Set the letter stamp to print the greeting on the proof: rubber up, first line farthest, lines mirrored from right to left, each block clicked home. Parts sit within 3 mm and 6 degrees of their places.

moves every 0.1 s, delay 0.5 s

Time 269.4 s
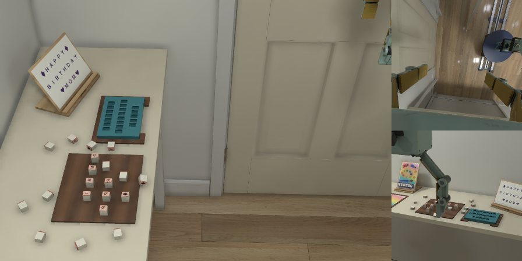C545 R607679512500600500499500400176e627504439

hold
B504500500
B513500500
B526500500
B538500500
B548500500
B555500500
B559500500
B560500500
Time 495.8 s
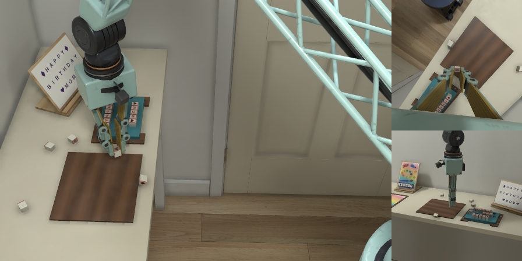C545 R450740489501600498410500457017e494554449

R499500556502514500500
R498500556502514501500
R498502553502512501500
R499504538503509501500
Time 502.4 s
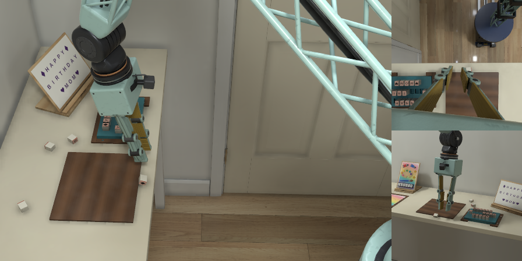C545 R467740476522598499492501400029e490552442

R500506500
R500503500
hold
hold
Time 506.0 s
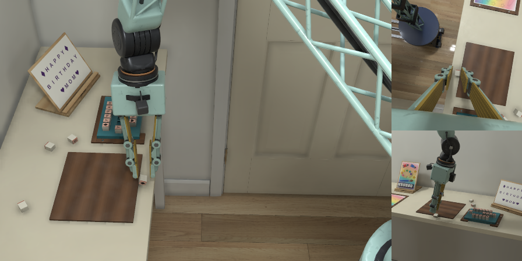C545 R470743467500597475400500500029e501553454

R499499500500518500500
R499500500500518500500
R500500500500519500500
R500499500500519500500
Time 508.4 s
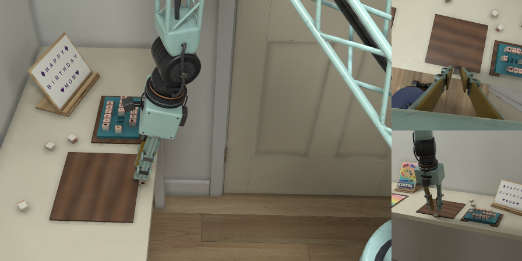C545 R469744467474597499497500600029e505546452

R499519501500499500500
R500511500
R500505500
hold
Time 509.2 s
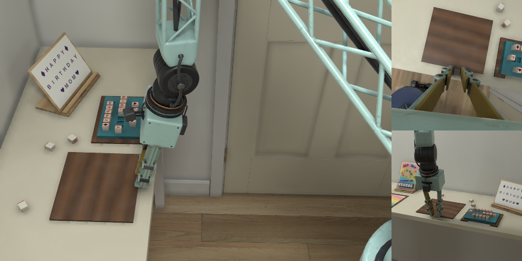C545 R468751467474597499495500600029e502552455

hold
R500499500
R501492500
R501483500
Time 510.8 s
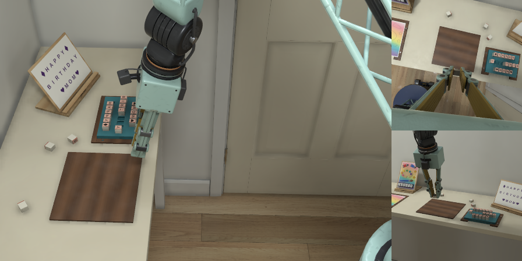C545 R467721467475597500496499600021e515528440

R482500499501502495500
R481500499501503495500
R478501497500504494500
R474501495500505492500
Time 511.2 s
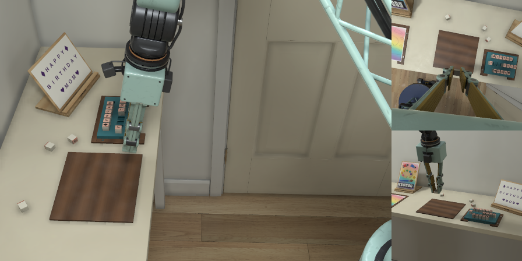C545 R462719467481598500499500600021e511527436

R470501493500505491500
R467502485500507490500
R464504474500511491500
R468516471500510492500
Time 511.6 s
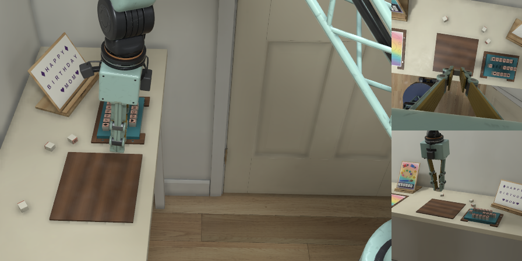C545 R454719466489599500503500600021e504530432

R480534478500507495500
R490550488
R497555495
R500547499
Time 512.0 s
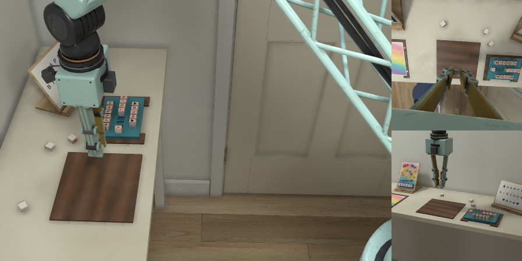C545 R442720462502600499512501599021e495535427

R501536501500501502500
R502520501
R501508500500500501500
hold
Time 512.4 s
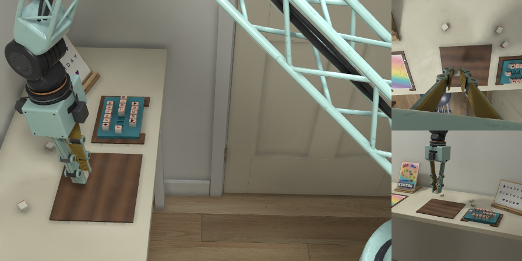C545 R434738453510599499521499598021e477552424

R500499500
hold
hold
R500504501
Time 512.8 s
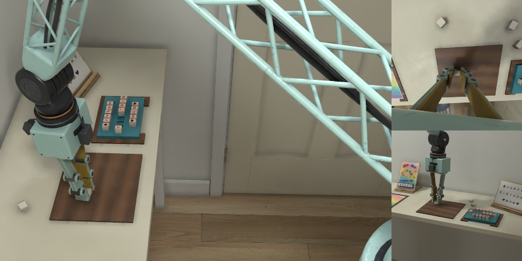C545 R434748453509600498522500598021e474559427

R500508501
R500507500
R501503499500500500510
hold
hold
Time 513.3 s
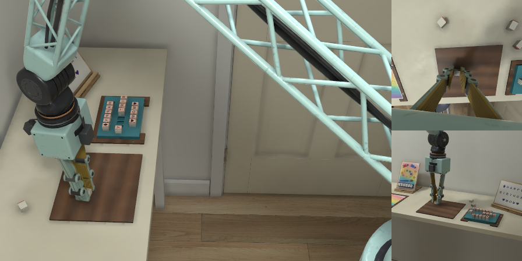C545 R434748453508600498522500598021e474560427

hold
hold
hold
R500499500
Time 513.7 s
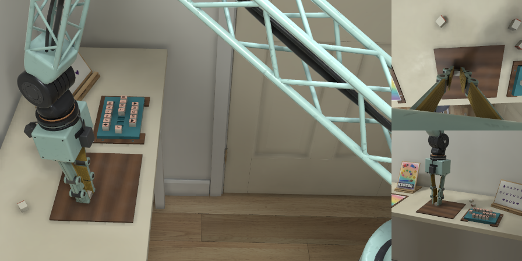C545 R434750453509600498522500598021e473561427

R500494500
R500487500
R500482500500496499500
R500481500500492498500
R499488499500487497500
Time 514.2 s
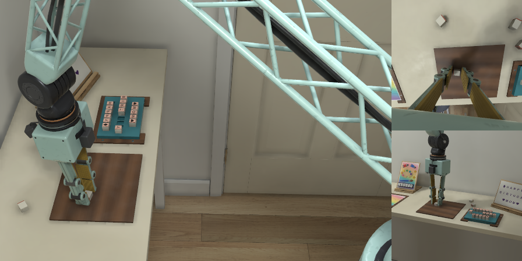C545 R434750453509600498522500598031e473561427

R500495499499484496500
R500500499500482496500
R501501498500482496500
R500500498501483496500
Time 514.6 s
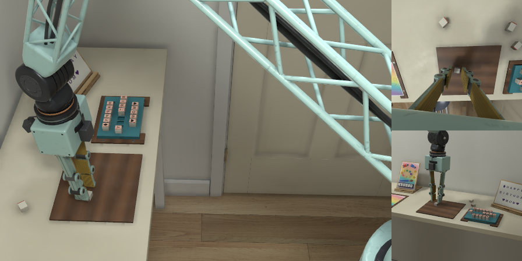C545 R434745453509600499518500598031e475558426

R500500499501483495500
R500500499501482495500
R500500498502482496500
R501500498502483496500
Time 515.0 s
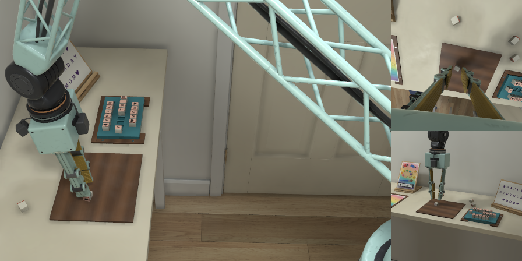C545 R434742453515599501491500600031e474557423

R501499499502483496497
R500500499502482497500
R500500498503482497500
R500499498503483497500
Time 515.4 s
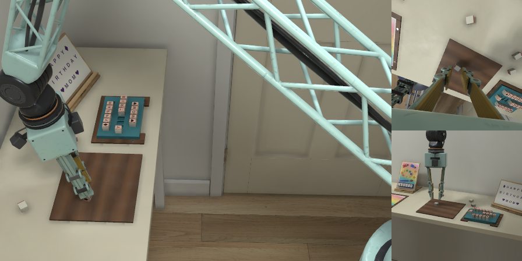C545 R434743452520598507465500594031e471558419

R500499499503483497500
R500499499503483497500
R500499498504482497500
R500500499504482497500
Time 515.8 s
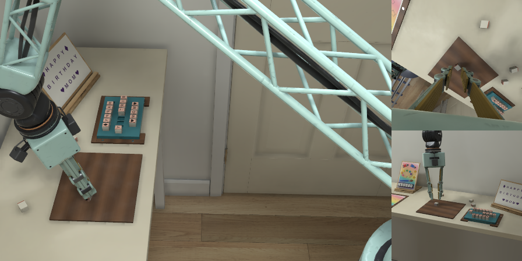C545 R434742452521597514444500583028e469558416

R501500499504483498500
R500500499504483498500
R500500499504482498500
R500500499504482498500
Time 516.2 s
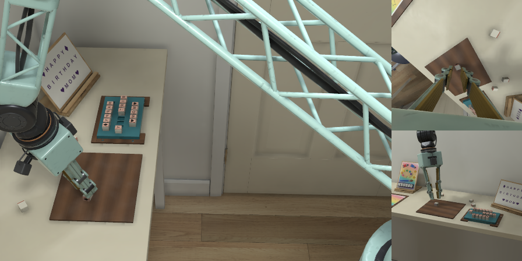C545 R434742451521595523425500566028e467557411

R500500498504484499500
R500501498503488499500
R500502499502492500500
R500504500501496500500
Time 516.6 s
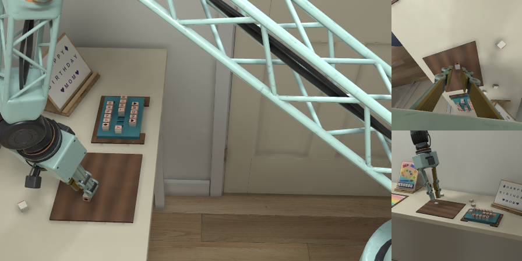C545 R435742451516593533410500544028e466556406

R500504500
hold
hold
hold
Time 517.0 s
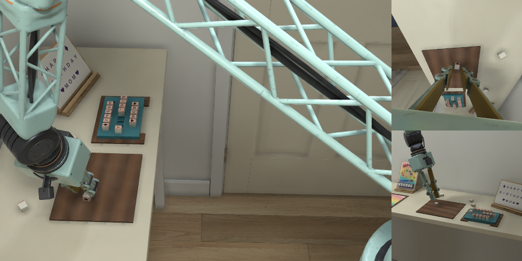C545 R435743450509591541403500522028e465555402

hold
R501508501
R501516501
R500517501
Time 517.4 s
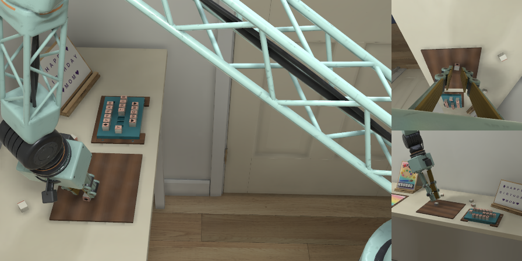C545 R435744450509591541402500521028e465556402

R500510500
R500504500
R500503500
hold
hold
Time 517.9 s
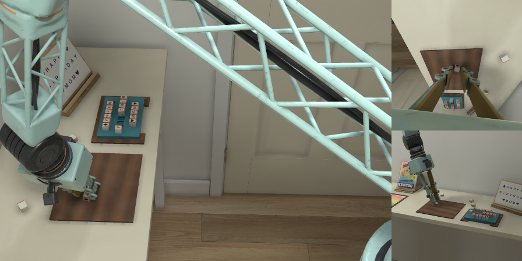C545 R435747450509591541402500521028e463558403

hold
R500500500500500500481
hold
hold
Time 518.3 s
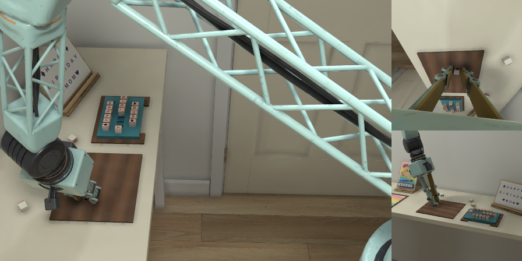C545 R435750450509591541402500521028e462561403

hold
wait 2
R500499500
R500493500
R500487501
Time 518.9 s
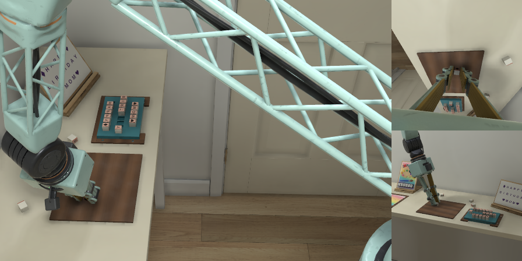C545 R435750450509591541402500521018e462561403

R501481504496500500500
R502480508492501501500
R503487511488501502500
R503496513487500503500
R502500513487500503500
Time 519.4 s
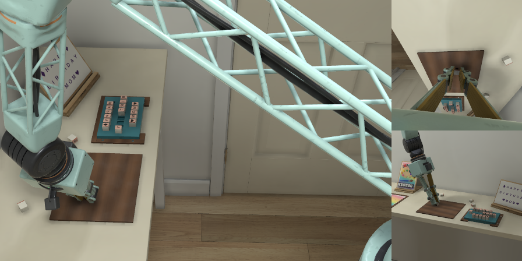C545 R435749450509591541402500521017e462560403

R502500512487500503500
R502500511488500503500
R502501512489500503500
R502501511489500503500
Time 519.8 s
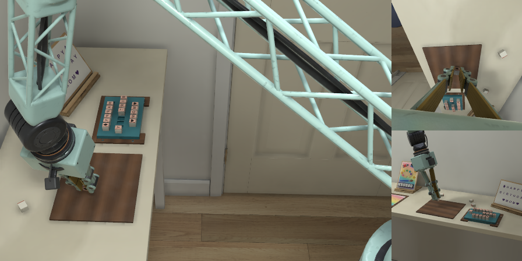C545 R436742453508594533402500522017e469552408

R503501511488500503500
R503501513486500503500
R503501514485500504500
R503500516483500504500
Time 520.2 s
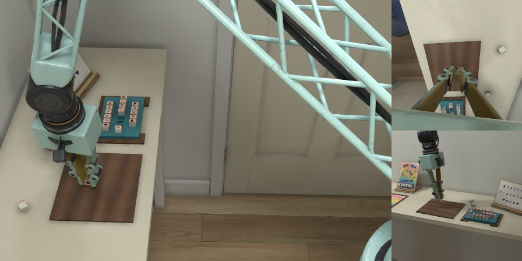C545 R436742458504599516402501522017e476551421

R503500517481500505500
R503500519480501505500
R504501519480501505500
R504500519480500506500
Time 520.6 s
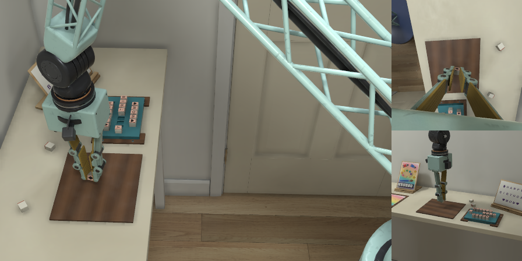C545 R438742463501600500402501522017e482553432

R504501519480500506500
R505501519480501505500
R505502518480501505500
R505501518480501505500
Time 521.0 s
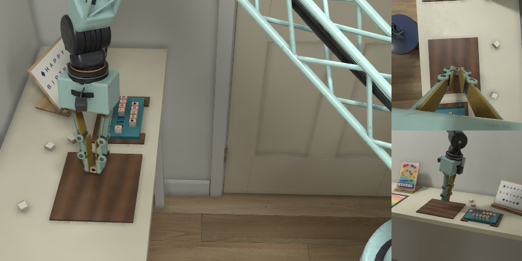C545 R439742471495596472402501522017e492563454

R504502518480501505500
R504506517481501504500
R505512515483501504500
R504515509488501503500
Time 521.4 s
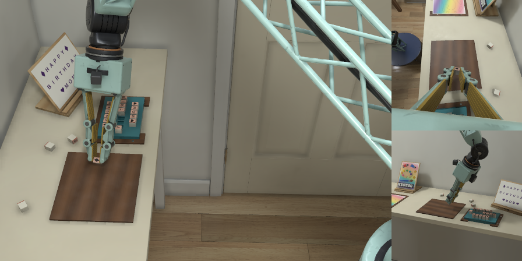C545 R440741479489584447402501521017e498580471

R503516503
R501511499
hold
hold
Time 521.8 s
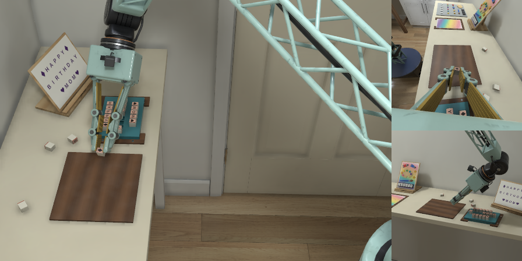C545 R442743487485567427402501521017e503604484

hold
R500505500
R500508500
R500507500
